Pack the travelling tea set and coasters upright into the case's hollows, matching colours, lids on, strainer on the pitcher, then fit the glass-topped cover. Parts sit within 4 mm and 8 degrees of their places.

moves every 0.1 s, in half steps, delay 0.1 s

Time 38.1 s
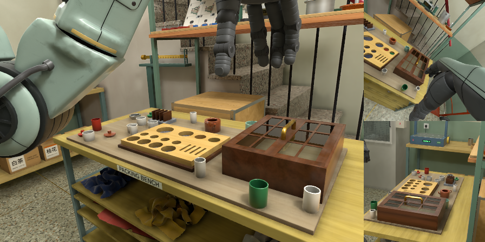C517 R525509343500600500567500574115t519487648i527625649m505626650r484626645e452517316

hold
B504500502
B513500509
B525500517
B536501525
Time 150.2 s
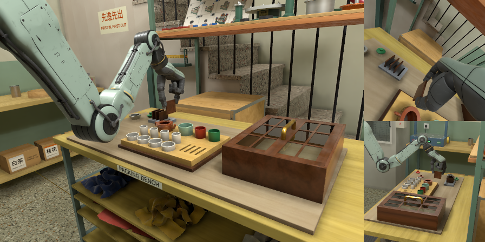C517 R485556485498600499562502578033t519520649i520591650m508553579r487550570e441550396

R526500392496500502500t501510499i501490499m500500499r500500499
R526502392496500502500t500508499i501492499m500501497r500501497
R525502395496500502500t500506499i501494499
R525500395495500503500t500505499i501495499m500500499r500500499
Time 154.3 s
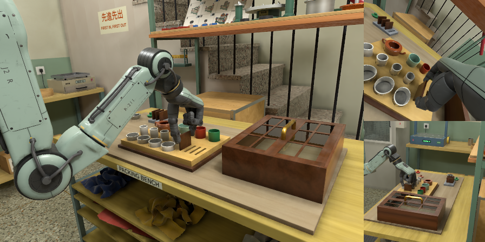C517 R498569429500600501562499578032t519521648i520590650m508553579r486551570e425560361

R500518500
R500518500t500509499i501490499m500501498r500500499
Rt500506499i501493499m500500499
Rt500504499i501495499m500500501
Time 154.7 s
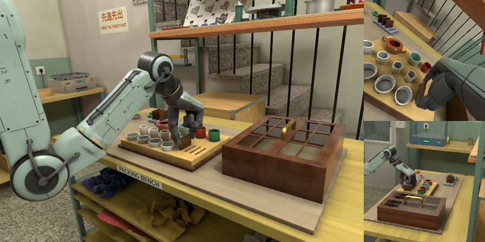C517 R498572429500600501562499578032t519521649i519590650m508554576r486552568e423560360

Rt500503499i501496499m500499503r500499502
Rt500503500i501497500m500499504r500499504
Rt500502500i500499500m500500501r500499501
Rt500501500i499500500m500501498r500501498
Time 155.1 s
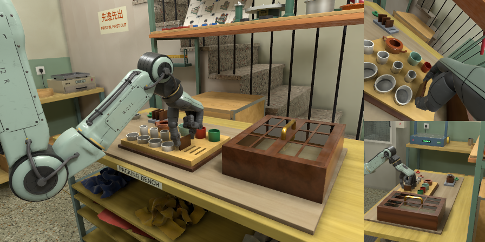C517 R498572429500600501562499578033t519520649i520591650m508553579r487550571e423560360

R500498500t500499500m500501497
Ri500501500
Rt500499500
Rt500499500i500501500
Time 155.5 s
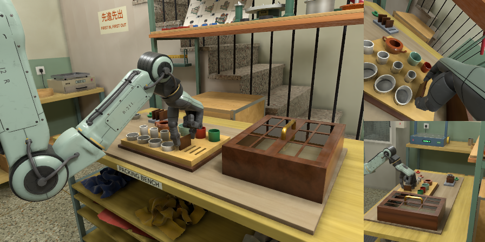C517 R498572429500600501562499578035t519519649i519592650m508554577r487552568e423560360

Rt500495500i500505500r500500501
Rt500492500i500508500m500499506r500498505
R500488500i500508500m500500507r500499506
R500470500m500500507r500499506
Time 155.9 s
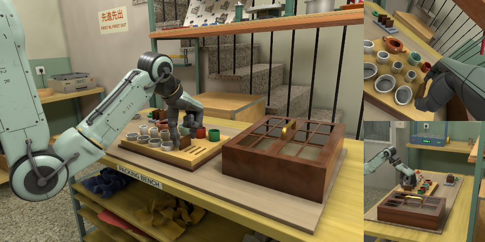C517 R498571429500600501562499578043t519513649i519598650m508553579r487550571e424560360

R496462511m500500507r500499506
R492462529r500498505
R486470552m500499505r500499504
R479478578
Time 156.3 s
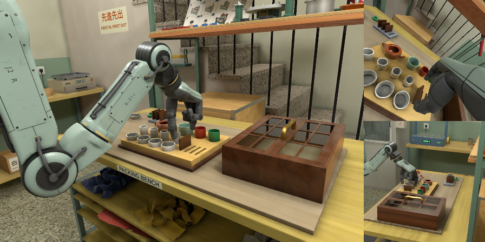C517 R497563433500600501562499578048t519510649i519601650m508553588r487549578e429559365

R474488594t500501500r500500501
R475494600
R475498600
R473500601
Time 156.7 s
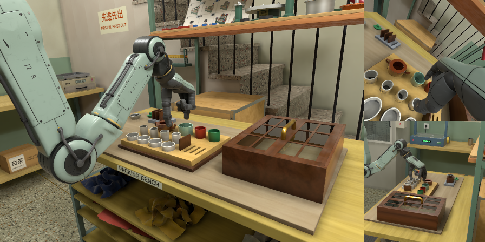C517 R491561454500600500562500578047t519511649i519601650m508553590r487549579e435557376

R472500599
R472500599
R473500601
R475500600
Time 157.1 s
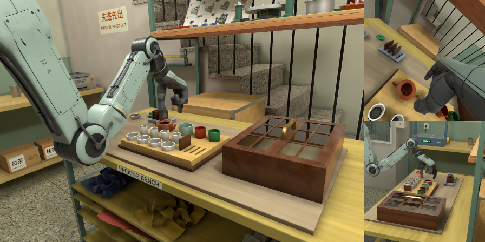C517 R485561476500600500562500578047t519511649i519601650m508553590r487549579e437553390

R475500600
R474500599
R473500601
R473504601
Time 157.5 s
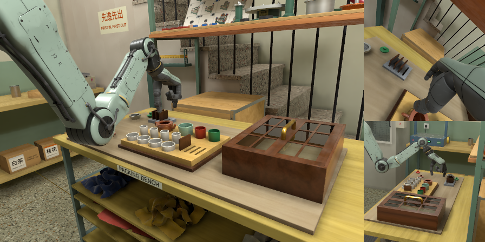C517 R479561499500600500562500578047t519511649i519601650m508553590r487549579e438547405

R475510596500500500500
R478516590
R484522573
R490528546
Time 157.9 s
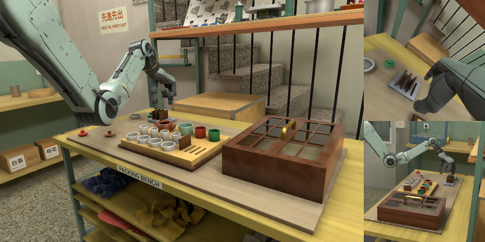C517 R473564520500600499562501578047t519511649i519601650m508553590r487549579e437538418

R495524521
R500512504
hold
hold
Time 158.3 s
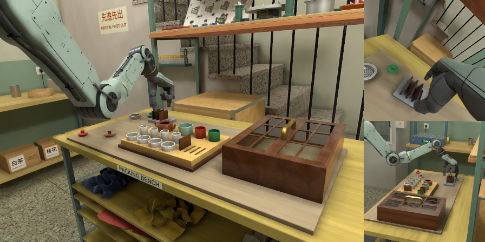C517 R472567524500600500563501578047t519511649i519601650m508553590r487549579e436538419

hold
hold
R503510501t500502500i500498500
R506520499t500506500i500495500
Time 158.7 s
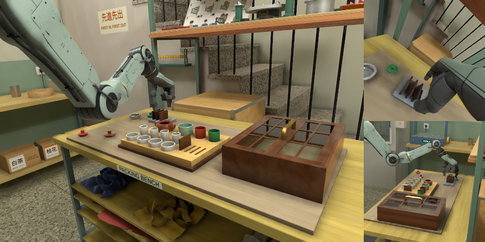C517 R472569524500600500563500578046t519512649i519600650m508553590r487549579e436538419

R504524500t500509500i500492500
R502524499500498500500t500505500i500495500
R500522500t500504500i500495500
R500520500t500503500i500496500
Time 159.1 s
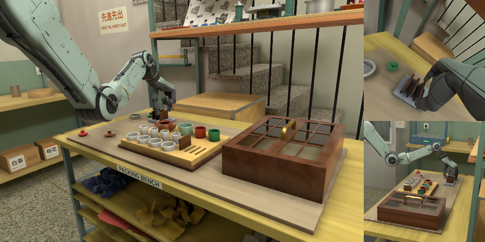C517 R473573524500600500562500579036t519518649i519594650m508553590r487549579e437539417

R500512500
Rt501506499i501493499m500500499
Rt501515498i502484498m500500496r500500497
R500498500t502522496i503477495r500500496
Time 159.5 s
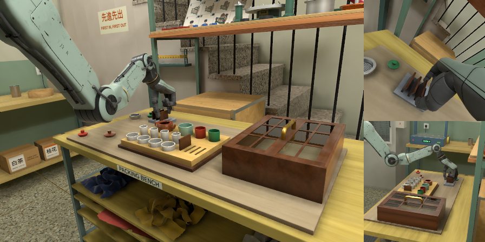C517 R473575524500600500562500579032t519521648i519590650m508553588r487549579e436539417

R500490500t501519497i502480496m500500496
R500480500t501518497i502483497m500500496r500500497
R500472500t501514498i502487498m500500496r500500497
R500468500t501511499i502490499m500500496r500500497
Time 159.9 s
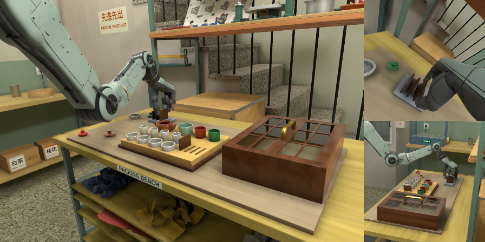C517 R473571524500600500562500579031t519521649i519589650m508553583r487549574e437539418

R500460500t500509499i501492499m500500496r500501497
R500454500t501507499i501494499m500500496r500501497
R500458500t500505499i500495499m500501497r500501497
R500468500t500504500i500496500m500501500r500501499
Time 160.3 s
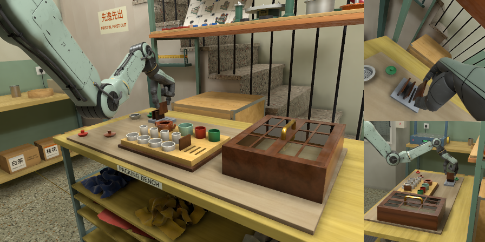C517 R473562524500600500562500579032t519520648i519590650m508553578r487550570e437537420

R500484500t500506500i500494500m500500502r500501501
Rt500509499i501491499m500500501r500501500
Ri501492499m500500499r500501499
Rt500506499i501494499
R500496500t501504500i501496500m500499500r500499500
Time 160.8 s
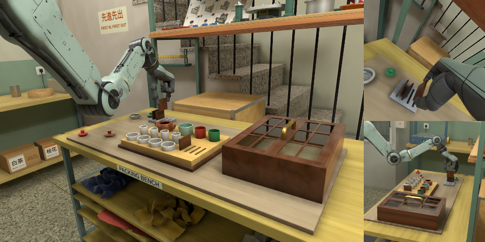C517 R473560524500600500562500579032t519521649i519590650m508553579r487551570e437536421

R500480500t501503500i501497500m500499503r500499502
R501462497m500499504r500499504
R505456484t500503500m500500504r500499504
R511462468t500502500i500498500m500500504r500499504
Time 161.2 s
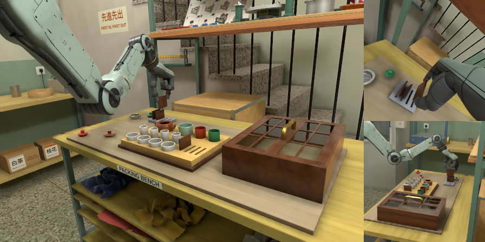C517 R473554523500600500562500579033t520520649i520591650m508552582r487550572e438535422

R518476439498500501500r500499503
R526486415m500500503
R530496404497500504500r500500502
R531500399m500500502
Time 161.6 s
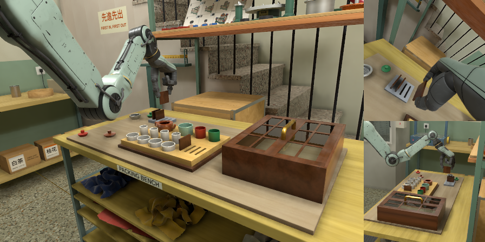C517 R478549509500600500562500579033t520520649i519591651m508552585r487549576e440541413

R531502397496500502500
R531502397496500502500r500500501
R531502399496500502500m500500501
R531502399496500502500
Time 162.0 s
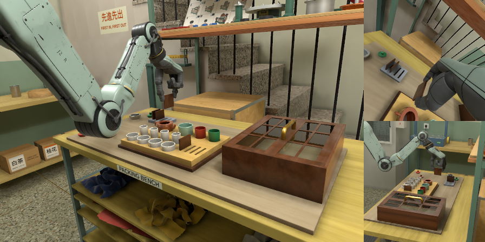C517 R484549486498600499562502579033t520520649i519591651m508552587r487549577e442548400

R531502397495500503500m500500501
R531500397
R531500399497500504500r500500501
R531502399t499501499
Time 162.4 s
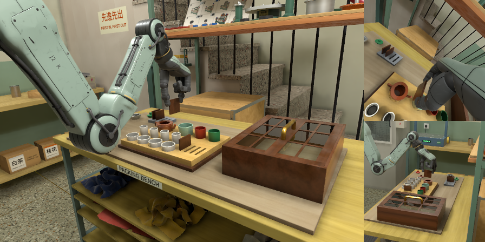C517 R491549463497600498562504579033t520520649i519591651m508552588r487549578e443553388

R531502397496500502500
R531502397
R532506400496500502500t500505500i500496499r500500499
R529512407495500503500t501508500i501494499m500500497r500500497
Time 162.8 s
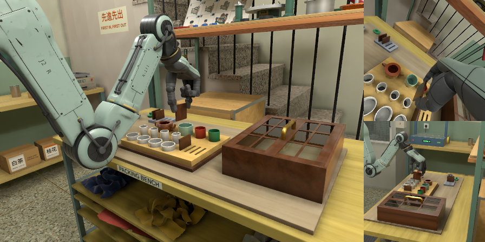C517 R498550440496600497562505579033t519519648i519591651m508552588r487549579e443556377

R522526428i501493499m500500496
R515542454t501508499r500500497
R507554478498502501500t501507499m500500496r500500497
R501558493t501506499m500500496r500500497
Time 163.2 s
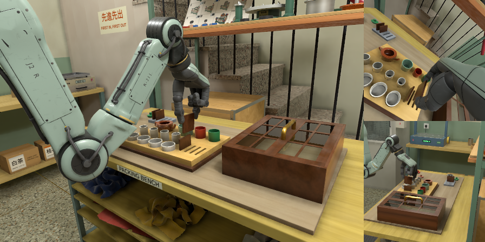C517 R502557427495600495562507579032t519521649i520590650m508552584r487549575e438558369

R501546497498500501500i500494499r500500497
R502530499t500505499i500495499m500501498r500501498
R500514500t500505500m500501500
hold
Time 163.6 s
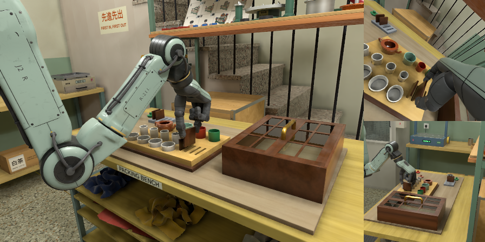C517 R502566426494600495562508578032t519520648i519590650m508553580r487550572e434559366

Rt500508499i501492499m500500499r500501499
Rt500509499m500500498r500501498
Rm500500497r500501497
R500504500t500508499
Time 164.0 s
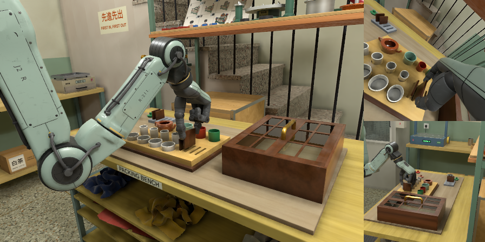C517 R502566426494600495562508578032t519521649i519590650m508553579r487551570e434559366

R500508500t501507499
R500510500i501493499
R501508502
R504506503
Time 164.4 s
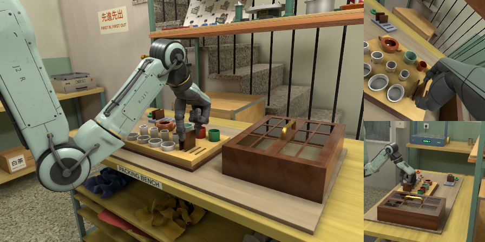C517 R502567426494600495562508578032t519520648i519590650m508553577r487551568e433559365

R503504501502500499500
R498504496506500495500t500509499i501492499
R495506494511500490500m500501499
R495506494510500493500r500501499
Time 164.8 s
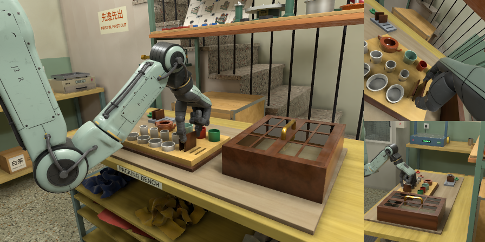C517 R502569426496600498562504578032t519521648i519590650m508553577r487551568e429560363

R496502497
hold
hold
hold
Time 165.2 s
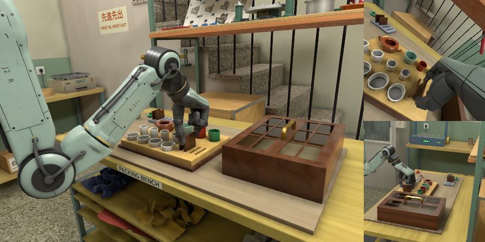C517 R502569426499600501562500578033t519521648i519590650m508554576r487552568e427560361

hold
R500510500
R500520500
R500516500
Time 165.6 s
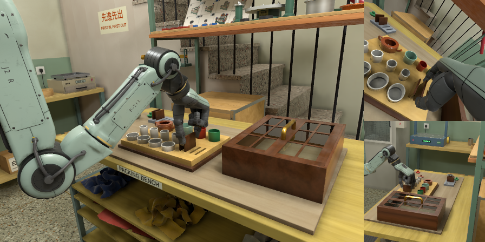C517 R502571426499600501562500578033t519521648i519590650m508554576r487552568e426560361

hold
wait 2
Rt500504500i500496500
R500498500t500501500i500499500
Rt500499500i500501500
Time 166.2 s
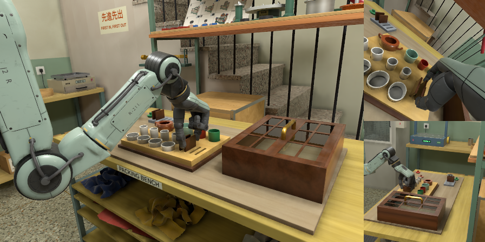C517 R502572426499600501562500578033t519520649i519590650m508554576r487552568e425560361

hold
Rt500499500i500501500
Rt500499500i500501500
R500498500t500495500i500505500m500500501r500500501
R500496500t500492500i500509500m500499506r500498505
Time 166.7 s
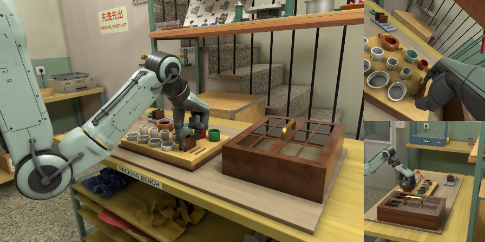C517 R502572426499600501562500578036t519518649i519592650m508554576r487552568e426560361

R500482500m500498509r500499506
R499466503m500498509r500499506
R493460517m500500507r500499506
R487462536r500498505
